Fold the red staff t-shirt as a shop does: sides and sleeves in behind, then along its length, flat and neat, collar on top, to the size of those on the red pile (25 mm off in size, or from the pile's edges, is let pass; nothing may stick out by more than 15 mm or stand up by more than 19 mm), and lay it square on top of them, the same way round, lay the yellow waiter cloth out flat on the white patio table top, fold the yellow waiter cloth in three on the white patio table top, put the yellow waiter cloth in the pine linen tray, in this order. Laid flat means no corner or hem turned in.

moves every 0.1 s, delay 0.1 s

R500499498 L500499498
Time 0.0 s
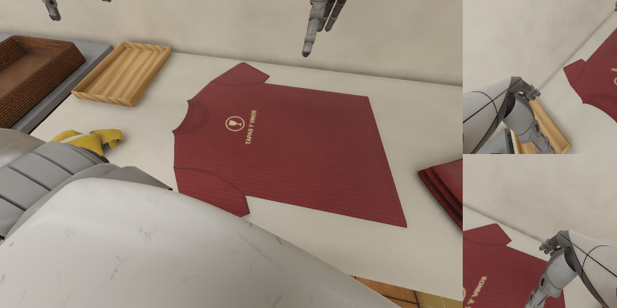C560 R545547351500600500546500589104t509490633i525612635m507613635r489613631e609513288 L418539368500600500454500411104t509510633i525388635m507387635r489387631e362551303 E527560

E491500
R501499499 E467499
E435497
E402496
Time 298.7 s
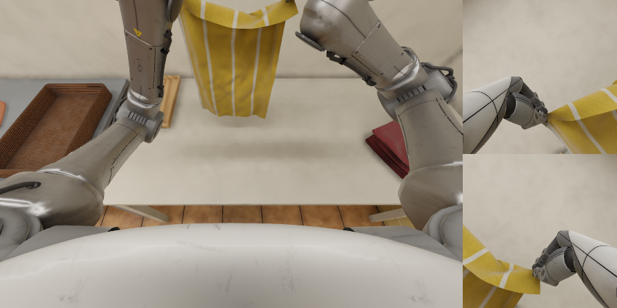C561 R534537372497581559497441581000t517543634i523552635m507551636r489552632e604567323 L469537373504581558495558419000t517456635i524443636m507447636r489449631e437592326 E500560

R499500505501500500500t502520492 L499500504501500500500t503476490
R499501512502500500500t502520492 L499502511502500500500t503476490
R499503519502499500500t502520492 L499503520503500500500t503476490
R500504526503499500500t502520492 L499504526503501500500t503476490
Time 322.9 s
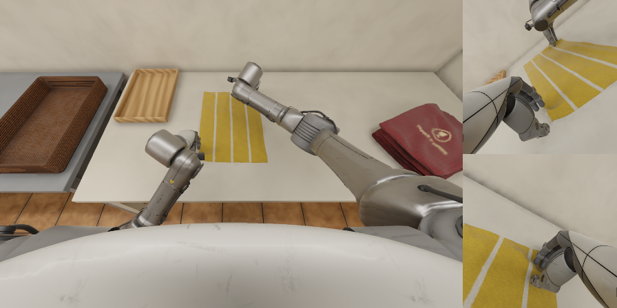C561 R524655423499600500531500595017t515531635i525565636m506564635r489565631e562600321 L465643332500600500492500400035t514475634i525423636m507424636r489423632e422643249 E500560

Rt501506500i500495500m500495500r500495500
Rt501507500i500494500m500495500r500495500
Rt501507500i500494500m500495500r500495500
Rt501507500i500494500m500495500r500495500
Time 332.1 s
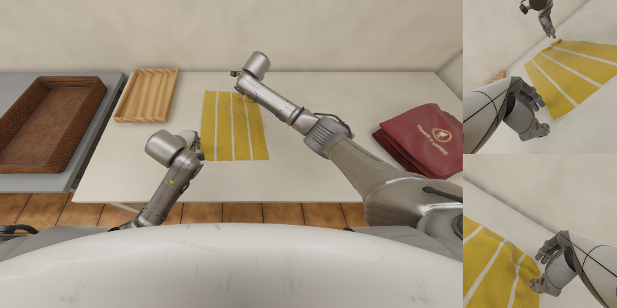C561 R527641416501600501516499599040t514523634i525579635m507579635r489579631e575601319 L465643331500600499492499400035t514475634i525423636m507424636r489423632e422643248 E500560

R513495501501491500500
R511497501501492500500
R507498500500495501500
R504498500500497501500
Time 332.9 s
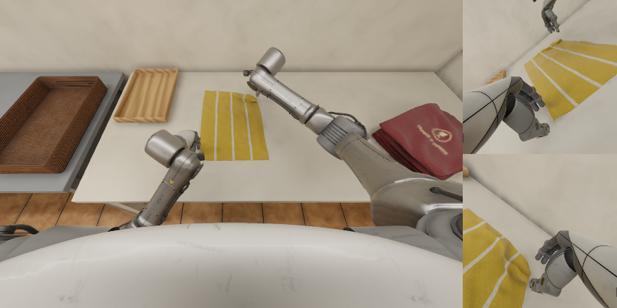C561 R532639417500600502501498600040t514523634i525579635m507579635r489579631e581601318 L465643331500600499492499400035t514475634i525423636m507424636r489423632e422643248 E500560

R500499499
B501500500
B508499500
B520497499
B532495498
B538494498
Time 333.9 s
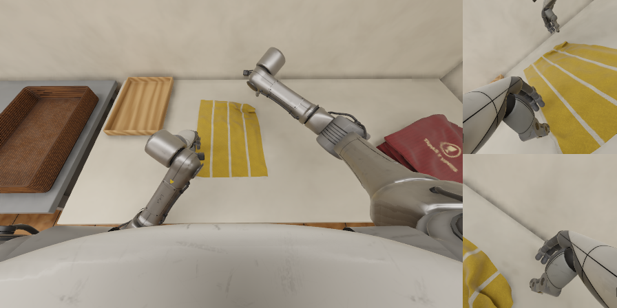C561 R532640416500600501501499600040t514523634i525579635m507579635r489579631e581601316 L465643330500600499492499400035t514475634i525423636m507424636r489423632e422643247 E500560

hold
hold
hold
hold
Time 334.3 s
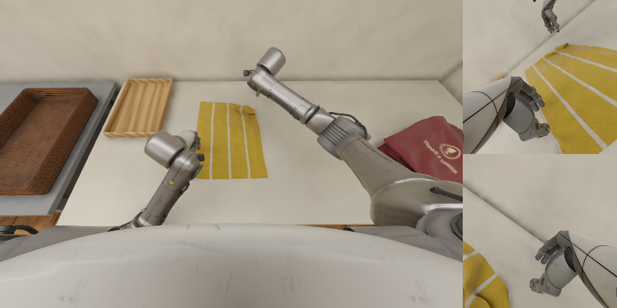C561 R532638418500600502501498600040t514523634i525579635m507579635r489579631e581601318 L465643331500600500492500400035t514475634i525423636m507424636r489423632e422644249 E500560

hold
hold
hold
hold
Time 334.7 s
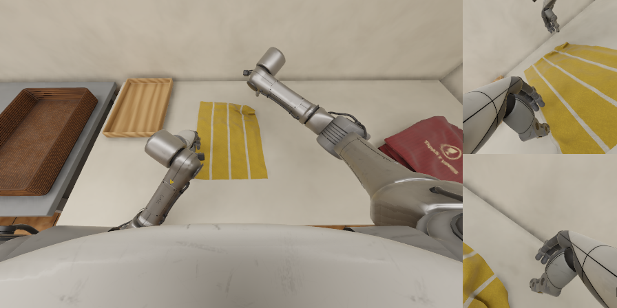C561 R532639417500600502501498600040t514523634i525579635m507579635r489579631e581601317 L465643331500600499492499400035t514475634i525423636m507424636r489423632e422643248 E500560

hold
R499499498500501500500t500503500i500497500m500497500r500497500
R498499496500503500500t501504500i500495500m500495500r500496500
R496499494500506500500t500503500i500498500m499500500r500496500
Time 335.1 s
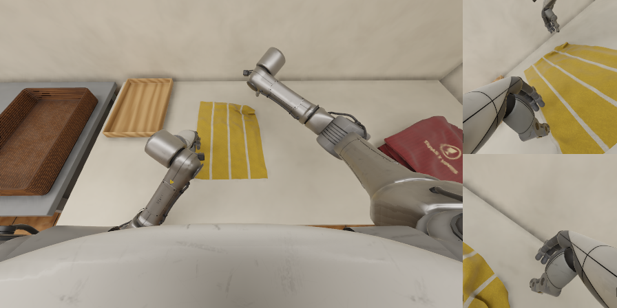C561 R532639417500600501503499600037t514524634i525578635m507577635r489578631e581601317 L465643331500600499492499400035t514475634i525423636m507424636r489423632e422643248 E500560

R495499492500509500500t501509498i500495499m500498499
R494500490500511500500t500499500i500499500m500500501
R493501489499512500500t500505499i500496499m500497500
R493502489499512500500t499497501i500501500m500500501
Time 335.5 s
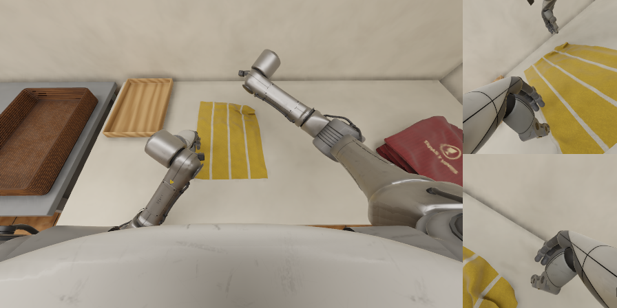C561 R530639414500600501517499599029t515529633i525573635m507576635r489575631e577604316 L465643331500600499492499400035t514475634i525423636m507424636r489423632e422643248 E500560

R493502489499512500500m500499500
R493503489500512500500i500502501
R493504489500512499500
R493504489499512499500
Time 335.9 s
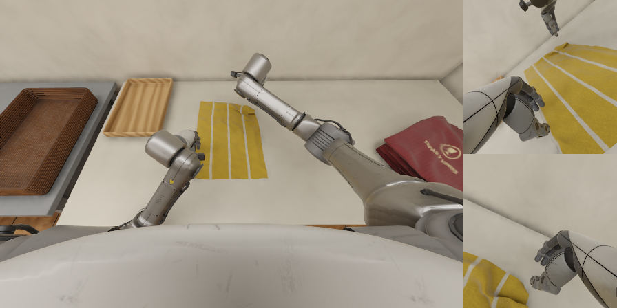C561 R527641409499600501535499594031t515528634i525574635m506574635r489575631e571607315 L465643331500600499492499400035t514475634i525423636m507424636r489423632e422643248 E500560

R493504490499512500500
R493505490500512500500
R494505490500513500500
R495506491500513500500
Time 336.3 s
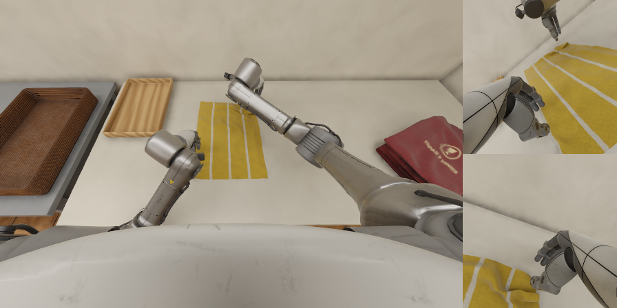C561 R524643405499600500552500586031t515528634i525574636m507574635r489575631e565609314 L465643331500600499492499400035t514475634i525423636m507424636r489423632e422643248 E500560

R494508491500512499500
R495511491500512499500e485500500
R494513492500511500500
R496514493500508500500
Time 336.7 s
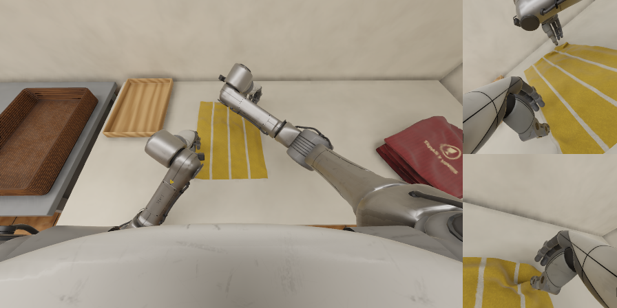C561 R522648402500600500567500574031t515527634i525574636m507574635r489575631e559611313 L465643331500600499492499400035t514475634i525423636m507424636r489423632e422643248 E500560

R497514494
R498510496500501500500
R499506498
hold
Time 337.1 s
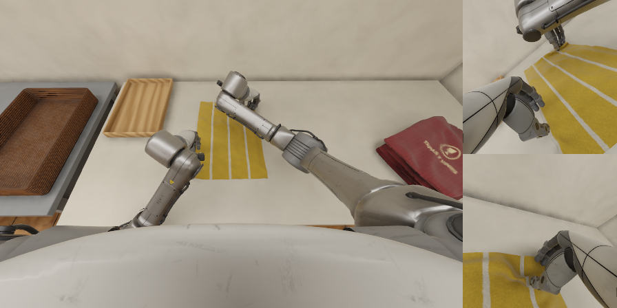C561 R520653400500600500571500571031t515527634i525574636m507574635r489575631e556612312 L465643331500600499492499400035t514475634i525423636m507424636r489423632e422643248 E500560

R500500499
hold
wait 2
R501500499
R501501499
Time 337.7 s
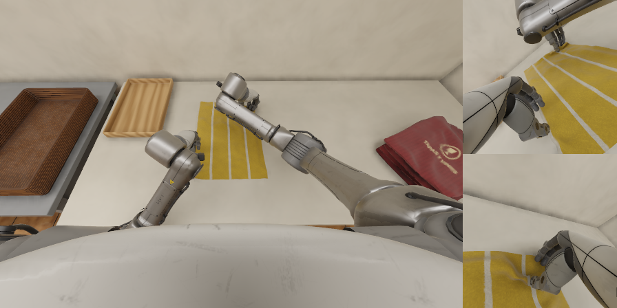C561 R520654400500600500571500571031t515527634i525574636m507574635r489575631e556612312 L465643331500600499492499400035t514475634i525423636m507424636r489423632e422643248 E500560

R501502499
R500502499
R500502499
R501502499
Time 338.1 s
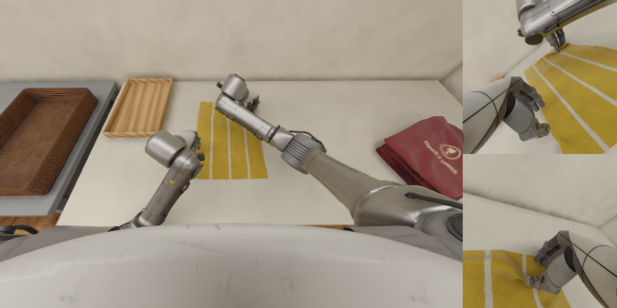C561 R520655400500600500571500571031t515528634i525574636m507574635r489575631e556613311 L465643331500600499492500400035t514475634i525423636m507424636r489423632e422643248 E500560

R501503499
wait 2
R501503499
hold
Rt500499500
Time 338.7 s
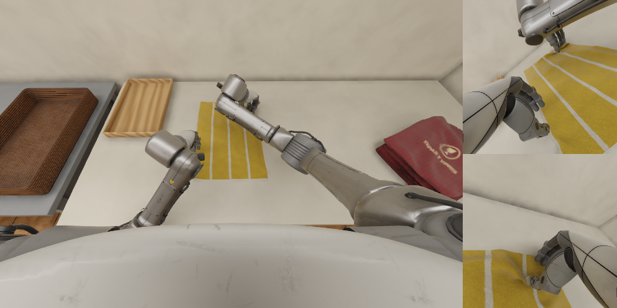C561 R520655400500600500571500571031t515527634i525574636m507574635r489575631e556613312 L465643331500600500492500400035t514475634i525423636m507424636r489423632e422644249 E500560

hold
Rt500503500i500496500m500497500r500497500
R500503498t501504500i500495500m500495500r500495500
Ri500494500
R499502497t501504500i500494500m500495500r500495500
R499502497i500494500m500495500r500495500
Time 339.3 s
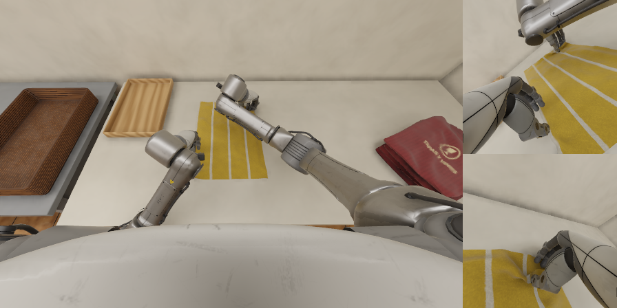C561 R519655400500600501571500571021t515531634i525569636m506569635r489569631e556613311 L465643331500600500492500400035t514475634i525423636m507424636r489423632e422644249 E500560

R499502497t500503501i500494500m500495500r500495500
R499502497t500503501i500494500m500495500r500495500
R499502497t501504500i500494500m500495500r500495500
R499502497t501505500i500494500m500495500r500495500
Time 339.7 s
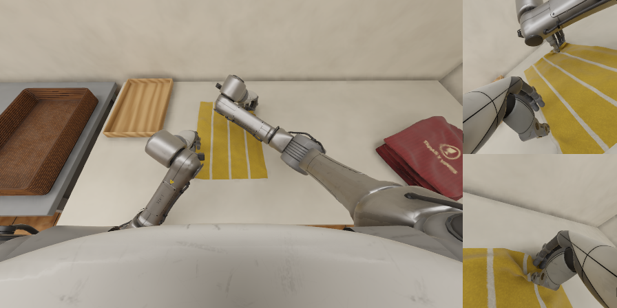C561 R519655399500600501571500571010t516536634i525562636m506562635r489563631e556613311 L465643331500600500492500400035t514475634i525423636m507424636r489423632e422643249 E500560

R499502497t501505500i500493500m500495500r500495500
R499503497t501505500i500493499m500495500r500495500
R499503498t501505500i500493498m500495500r500495500
Rt501506500m500494500r500495500
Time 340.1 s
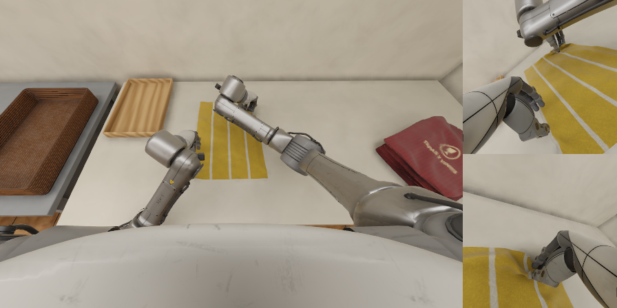C561 R518655399500600501571500571000t517540635i526555636m507557636r489557631e555613311 L465643331500600500492500400035t514475634i525423636m507424636r489423632e422644249 E500560

R500502499t500502500m500494500r500495500
Rt501509497i498495498m500497498
Rt502518494i497490497m499495497
R500503498t503526490i496486495m499493496
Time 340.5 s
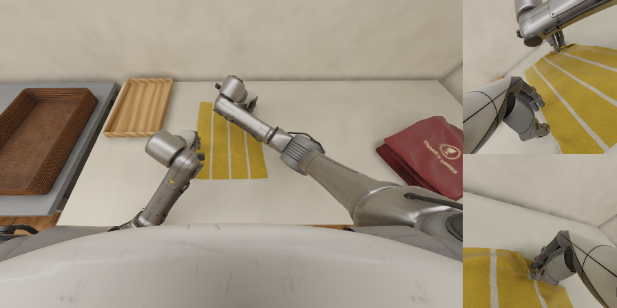C561 R518655399500600500571500571000t517540635i526555636m507555636r489552631e555613311 L465643331500600499492499400035t514475634i525423636m507424636r489423632e422644249 E500560

Rt503525490
Rt503524490
Rt503523490
Rt503523490
Rt503523491 L501499500
R501501499t503523491 L501499503500501500500
R501500499501500499500t503523491 L501498507500502500500
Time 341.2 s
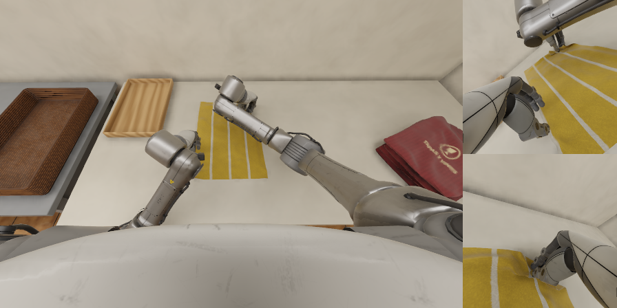C561 R518655399500600500571500571000t517542634i527553635m506555636r489552631e555613311 L465643332500600499492500400035t514475634i525423636m507424636r489423632e422643249 E500560

R501498499502500498500t503523491 L502497513500504500500
R501496499502500497500t503523491 L503497517501505500500
R501494499503500497500t503523491 L504497521501506500500
R501493500504500496500t503523491 L504496522501506500500
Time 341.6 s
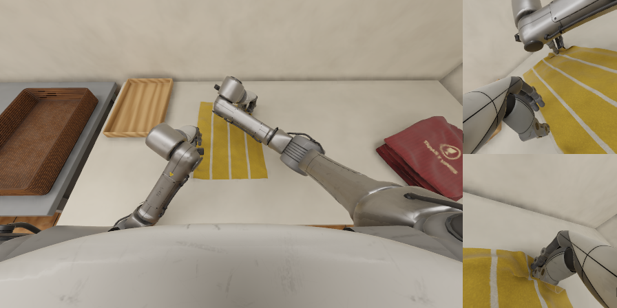C561 R518654398503600503570496571000t517543634i527553635m506555636r489552631e555613310 L466643338500600500485500401035t514475634i525423636m507424636r489423632e421642256 E500560

R501493500505500496500t502523491 L504496523501506500500
R502492501506500495500t502523491 L504496523500507500500
R503492501506500494500t502523491 L503496522500506500500
R503493502506501494500t502523491 L504497520501506500500
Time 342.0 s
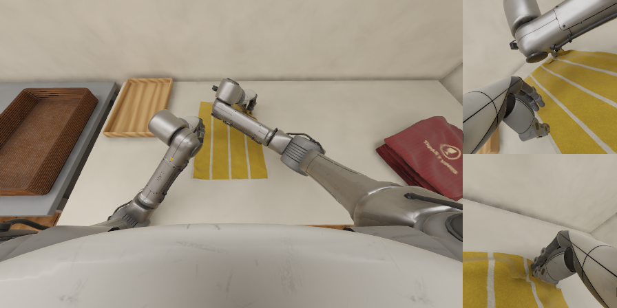C561 R519651399510599511570485570000t517543635i527553635m506555636r489552631e556613310 L467641348500600499475499403035t514475634i525423636m507424636r489423632e420639266 E500560

R504493502507501494500t502523491 L504497518501506500500
R504493502507500493500t503523491 L504497517501505499500
R504494502506500493500t502523491 L504497516500505499500
R503495502506500494500t503523491i495487495m500491496 L504497516500505500500
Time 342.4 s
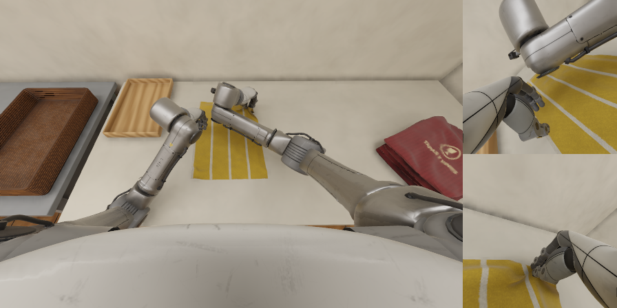C561 R521648401520596520568472568000t517544635i527553635m506555636r489552631e556613311 L469640357500600500467500405035t514475634i525423636m507424636r489423632e419636273 E500560

R504495502507500494500t502521491 L503497517501505500500
R504496503507500494500t502520491i495489495 L504497517501505500500
R504496503506500494500t502521491 L505497516501505500500
R504496502506500494500t502521491 L504498516500505500500
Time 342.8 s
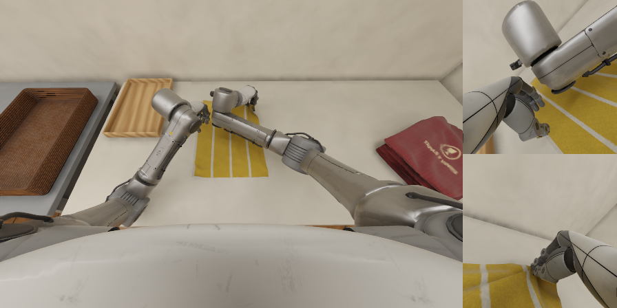C561 R523647403529591529565459564000t518545634i526551635m507554636r489552631e556613311 L471640365500600500460500408035t514475634i525423636m507424636r489423632e419633280 E500560

R505496502507500493500t502522491 L504497516500506500500
R505497503506500494500t502522491i497487495 L504497515501505500500
R504498503505500495500t502522491 L504497513501504499500
R503498502505500496500t502522491 L503498510500504499500
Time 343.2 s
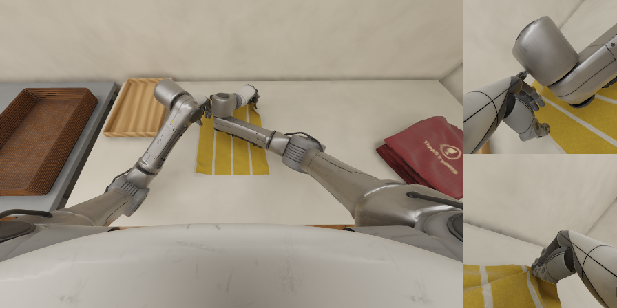C561 R525645405537585537560447560000t518545634i527550634m507554636r489552631e556612311 L472639372500600500453500412035t514475634i525423636m507424636r489423632e419630286 E500560

R503498501503500497500t502521491i494491496 L503498507
R502499500502500498500t502521491 L502498503501501500500
Rt502521491
Rt502522491i495488495 Lm500499500
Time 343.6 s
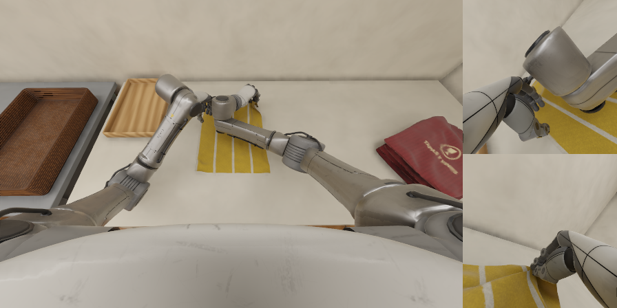C561 R526645406541582541558443558000t518545634i526551635m507554636r489552631e556612311 L473639375500600500450500413035t514475634i525423636m506424636r489423632e419629288 E500560

R500499498500500500500t502522491 L501499499m500499500
Rt502522491 Lm500498499
Rt502522491
Rt502522491
Rt502522491 L500499498
Rt502522491 L498498496500499501500
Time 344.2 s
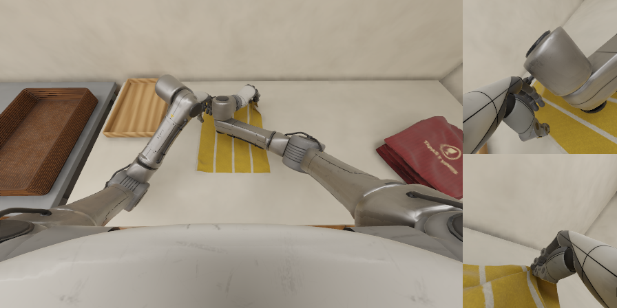C561 R526645406540582540558443558000t518545634i526551635m507554636r489552631e556613311 L473639375500600500450501413035t514475634i525423636m506423635r489423632e419629288 E500560

Rt502522491 L494498493500498501500
Rt502522491 L488498487499496500500
Rt502522491 L483497482499494500500m500501501
Rt502522491 L481496477500492501500
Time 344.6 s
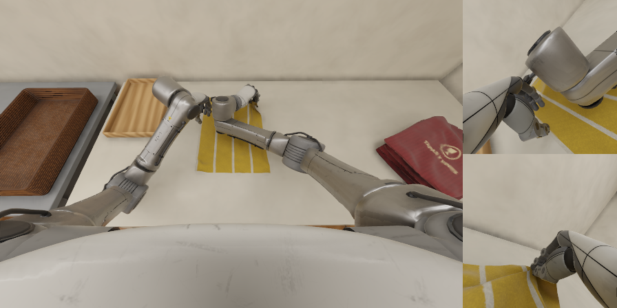C561 R526645405540582540558443558000t518545634i526551635m507554636r489552631e556613311 L469638371500600500454500411036t514475634i525423636m506422635r489423632e416631283 E500560

Rt502522491 L480498472500491501500m500501500
Rt502522491 L482498470500491500500
Rt502522491 L483499469499491500500
Rt502522491 L485500468499491501500
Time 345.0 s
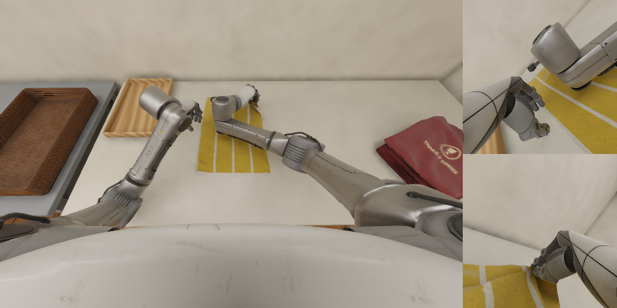C561 R526645406541582541558443558000t518545634i526551635m507554636r489552631e556613311 L461637359500600501466501406035t514475635i525423636m506424635r489423632e413635272 E500560

Rt502522491 L486500467499492501500
Rt502522491 L488499467499492501500
Rt502522491 L489499467499492500500
Rt502522491 L492500469500494500500
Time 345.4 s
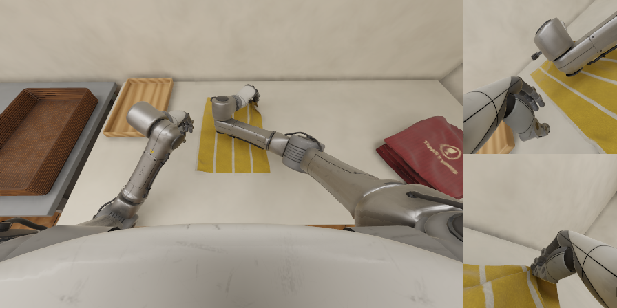C561 R526645406541582541558443558000t518545634i526551635m507554636r489552631e556613311 L454637345500600500479500402035t514475635i525423636m506424635r489423632e412639259 E500560

Rt502522491 L495500473500495501500
Rt502522491 L497499481499496501500
Rt502522491 L499500489
Rt502522491
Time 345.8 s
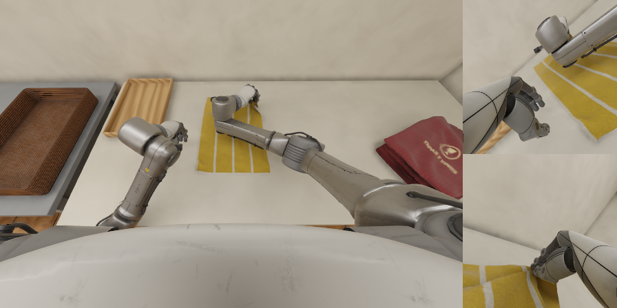C561 R526645406541582541558443558000t518545634i526551635m507554636r489552631e556612311 L452637336500600500486500401035t514475635i525423636m506424635r489423632e412640252 E500560

Rt502522491
Rt502522491 L501499499
Rt502522491
Rt502522491
Rt502522491
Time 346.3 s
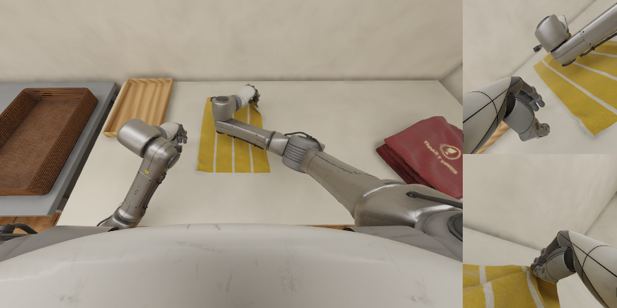C561 R526645406541582541558443558000t518545634i526551635m507554636r489552631e556613311 L452637335499600500485499401035t514475635i525423636m506424635r489423632e412640252 E500560

Rt502522491
Rt502522491 L502499499
Rt502522491
Rt502522491
Rt502522491
Rt502522491
R501500499t502522491
R500502497t502522491
R498504495t502522491
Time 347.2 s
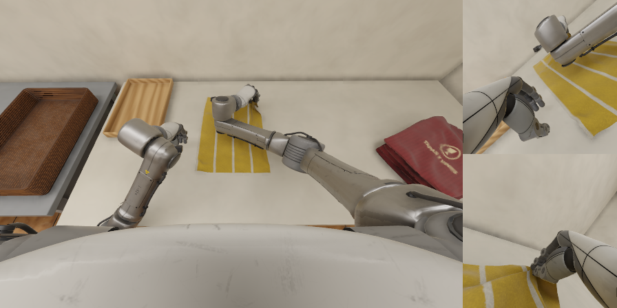C561 R526645406541582541558443558000t518545634i526551635m507554636r489552631e556613311 L452637335499600500485500401035t514475635i525423636m506424635r489423632e412640252 E500560

R497506493499500501500t502522491
R497507492498500502500t502522491
R497507491497500503500t502522491
R496507491496500504500t502522491e500502499
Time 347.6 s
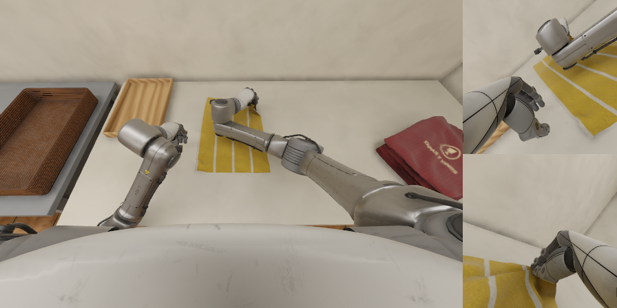C561 R524648403539584539559445559000t518545634i526551635m507554636r489552631e555615309 L452637335499600500485499401035t514475635i525423636m506424635r489423632e412640252 E500560

R496507491496500504500t502522491
R496506491495500505500t502522491
R496505491493500507500t502522491
R497504492491500509500t502522491
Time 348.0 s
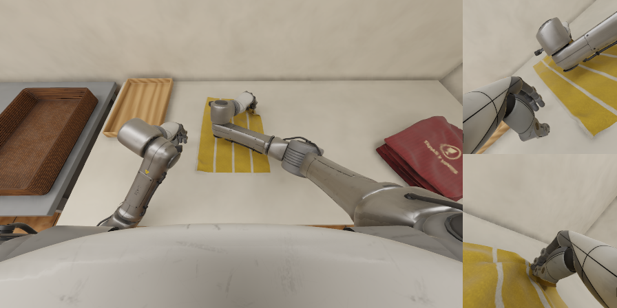C561 R522652399532589533563454563000t518545634i527551635m507554636r489552631e556616308 L452637335499600500485499401035t514475635i525423636m506424635r489423632e412640252 E500560

R498503493490500510500t502522491
R498502494490500510500t502522491
R499501495491500509500t502521491
R500500497491500509500t502521491
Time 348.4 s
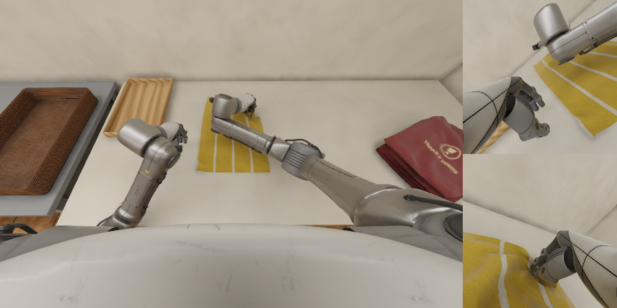C561 R520654396519596519568473568000t518546634i527551635m507554637r489552631e557617307 L452637335499600500485500401035t514475635i525423636m506424635r489423632e412640252 E500560

R501500498490500510500t502521491
R501500499491500509500t502521491
R501499499492500507500t502521491
R501499499495500505500t502521491
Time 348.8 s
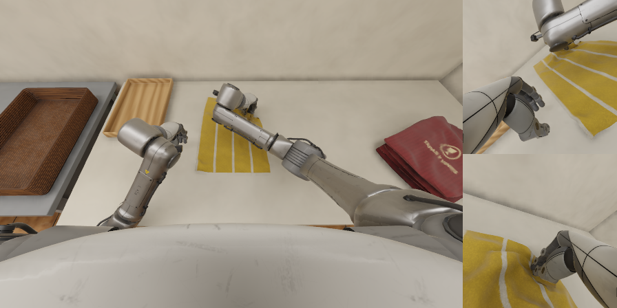C561 R519654395505600506571492570000t518546634i527551635m507555637r489552631e557616308 L452637335499600500485500401035t514475635i525423636m506424635r489423632e412640252 E500560

Rt502521491
Rt502521491
Rt502521491
Rt502521491
Rt502517493i496491496m499494496r500502500
R500500498t500503497i498502500m499504498r500509500
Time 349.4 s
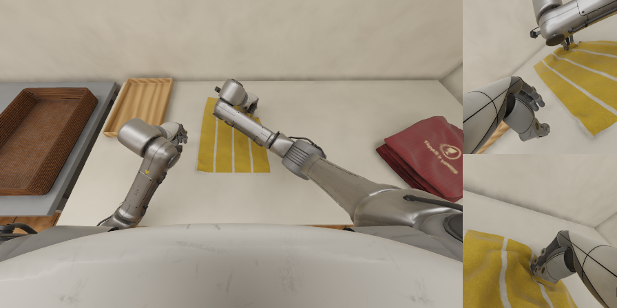C561 R519654395502600503571497571000t518546634i527551635m507555637r489552631e557616308 L452637335499600500485500401035t514475635i525423636m506424635r489423632e412640252 E500560

Rt498488500i499515501m499513500r500520502
R499499498t497483501i499517501m499513500r500515500
R499499497t497481501i500516500m500514499
R498499497t499491500i499509499m500507499r500504499
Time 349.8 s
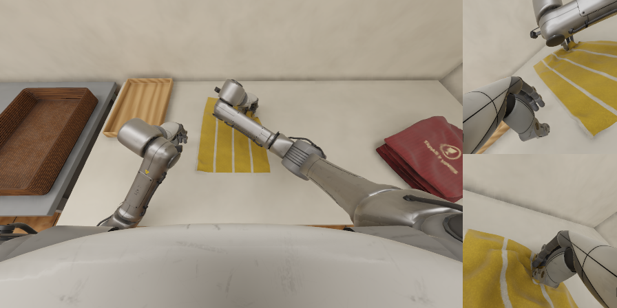C561 R519654394502600503571496571016t516534634i526566636m506567636r489569632e557616308 L452637335499600500485499401035t514475635i525423636m506424635r489423632e412640252 E500560

R498499496t500498500
R498499496i499501500
R499499497
R499499497
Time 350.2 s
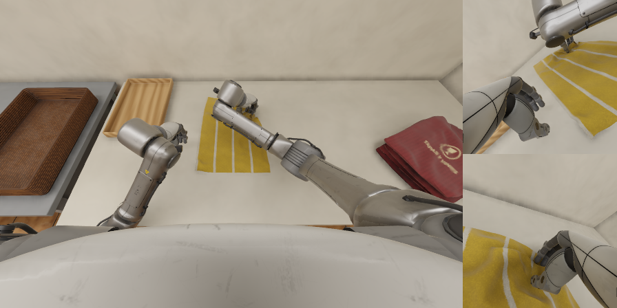C561 R518654393502600503571496571027t515529634i525572635m506572635r489572632e556617307 L452637335499600500485499401035t514475635i525423636m506424635r489423632e412640252 E500560

R499498497m500499500
hold
R500496499
R500493499e502496504
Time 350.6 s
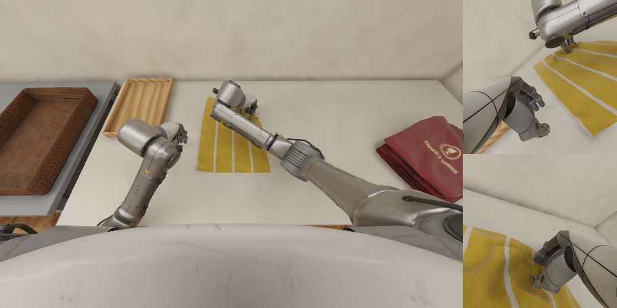C561 R517654393503600503571496571026t515530634i525572635m506571635r489572632e556617307 L452637335499600500485500401035t514475635i525423636m506424635r489423632e412640252 E500560

R500489498
R500486498
R501488499
hold
